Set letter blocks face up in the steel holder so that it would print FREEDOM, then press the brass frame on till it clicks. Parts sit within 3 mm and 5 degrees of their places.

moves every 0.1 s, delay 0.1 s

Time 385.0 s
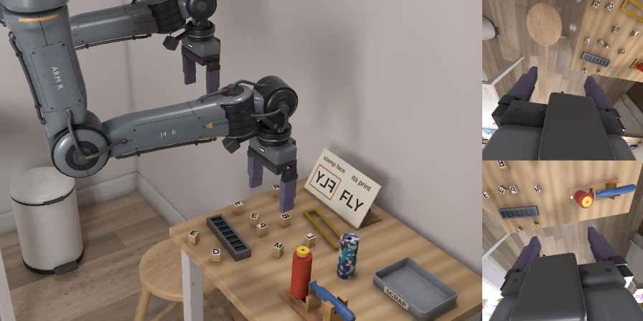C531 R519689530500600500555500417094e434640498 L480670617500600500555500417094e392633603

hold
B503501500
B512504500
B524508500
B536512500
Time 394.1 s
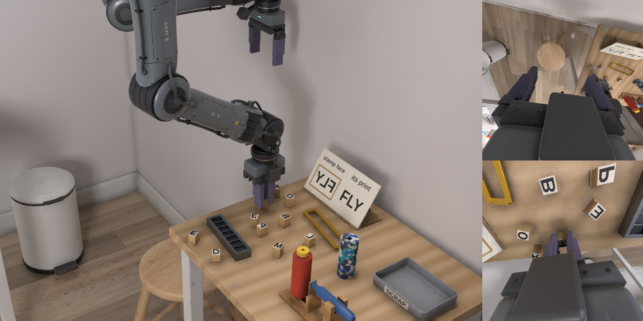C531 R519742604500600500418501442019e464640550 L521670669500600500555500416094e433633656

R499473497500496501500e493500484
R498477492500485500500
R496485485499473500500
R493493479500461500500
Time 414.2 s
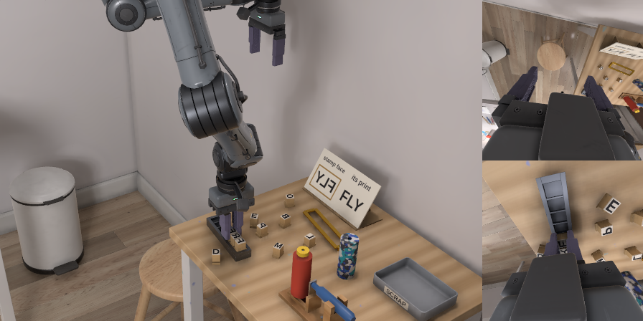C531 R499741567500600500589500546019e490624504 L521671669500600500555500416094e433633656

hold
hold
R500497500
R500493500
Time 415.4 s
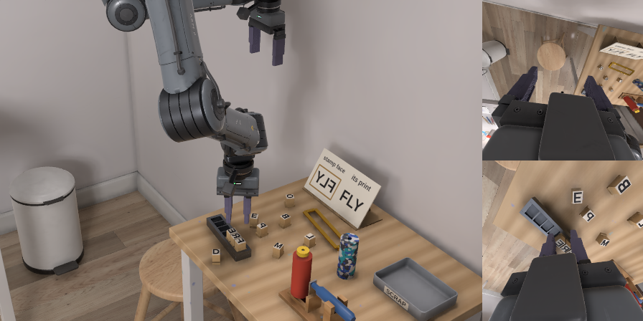C531 R503733573500600500599500485031e482627504 L521670669500600500555500416094e433633656

R511500515500550500500
R511500515500549500500
R512500515500549500500
R512500516500549499500
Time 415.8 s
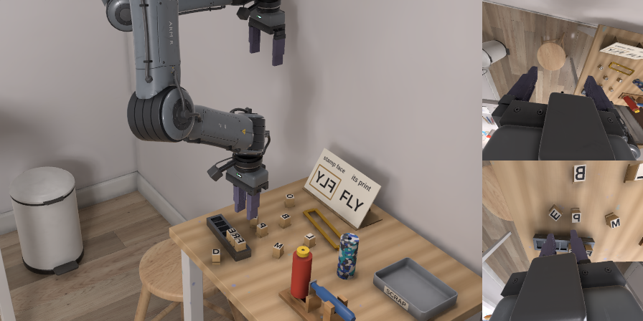C531 R508733580499600500561501421031e468634514 L521670669500600500555500416094e433633656

R511500515499547499500
R510500514500544500500
R509502511500535500500
R505507507500521499500
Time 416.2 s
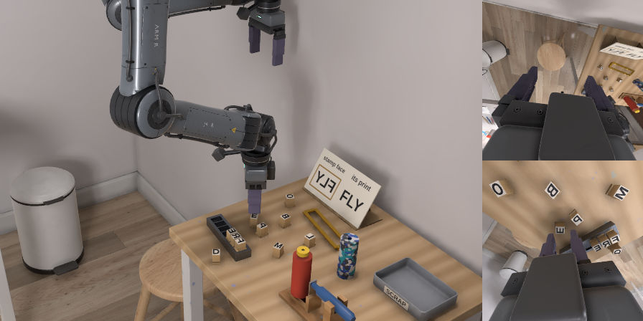C531 R513734586499600500495500400031e459638526 L521670669500600500555500416094e433633656

R503509503500510499500
R501508501
R500505501
R500502500
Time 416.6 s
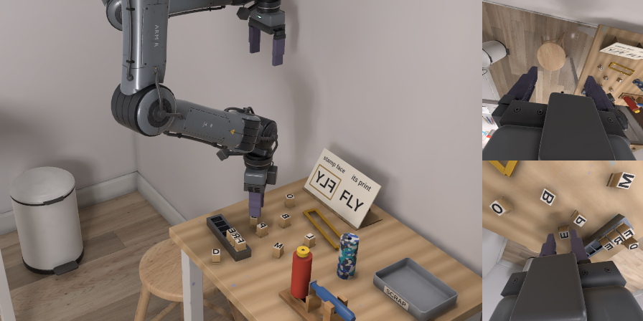C531 R514737587500600500481500402031e458639531 L521670669500600500555500416094e433633656

hold
hold
hold
R500503500
R500507500
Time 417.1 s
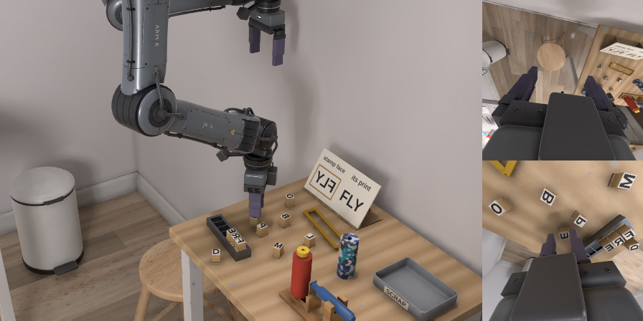C531 R514737587500600500481500402031e459639531 L521670669500600500555500416094e433633656

R500511500
R500514500500499500500
R499512500
R500507501
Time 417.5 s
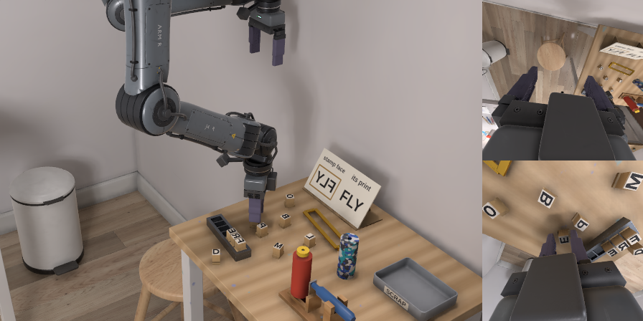C531 R514742587500600500482500402031e461639532 L521670669500600500555500416094e433633656

R500503501
R500501500
hold
hold
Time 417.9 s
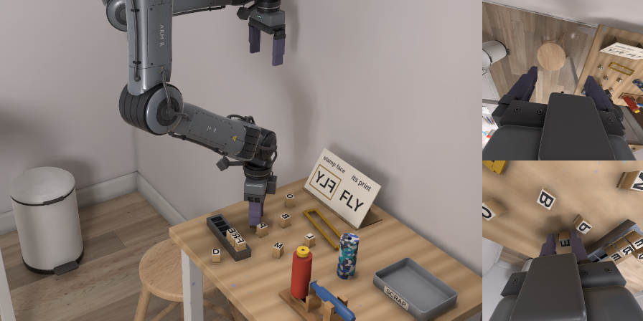C531 R514744587500600500482500402031e462639533 L521670669500600500555500416094e433633656

R500500500500500500483
hold
hold
hold
hold
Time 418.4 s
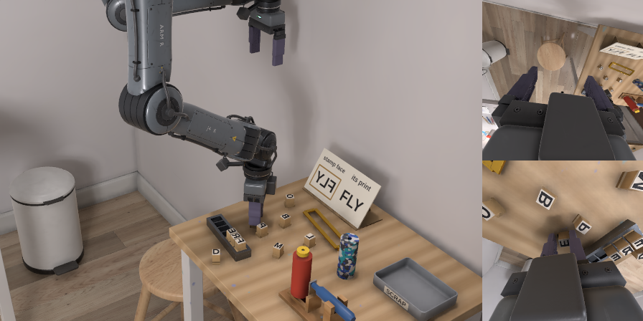C531 R514744587500600500482500402021e461639533 L521670669500600500555500416094e433633656

hold
R500499500
R500494500500500500493
R500488500e498499493
R500479500500499500500
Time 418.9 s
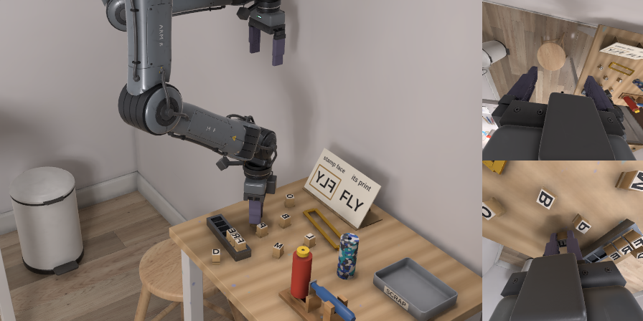C531 R514743587500600500482500402019e461639533 L521670669500600500555500416094e433633656

R499473499500496500504
R496477496500485500500
R493485493499473500500
R490492490499461500500
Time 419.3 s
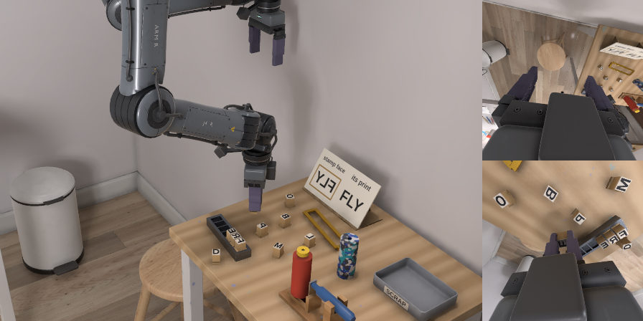C531 R513733587500600500493500400019e458638527 L521670669500600500555500416094e433633656

R487498489500453501500
R486501488500449501500
R486500489500449500500
R486500489500449500500
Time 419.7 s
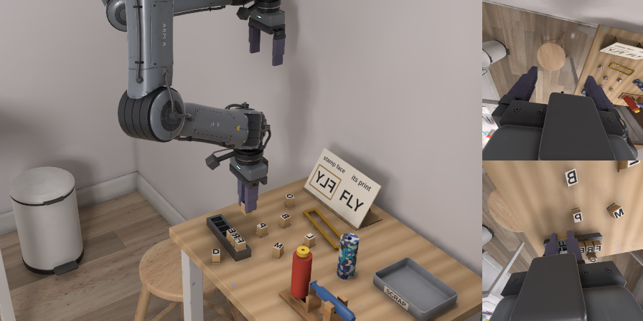C531 R508731582500600500557499418019e465635516 L521671669500600500555500416094e433633656

R486500488500449501500
R486500488500449501500
R486500488500449501500
R487500489500453501500
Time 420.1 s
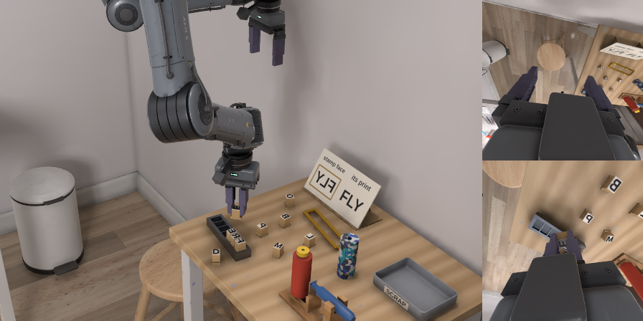C531 R502731577501600500599499483019e479629506 L521670669500600500555500416094e433633656

R489500491500460500500
R493501494500473500500
R497503496500486500500
R499509498
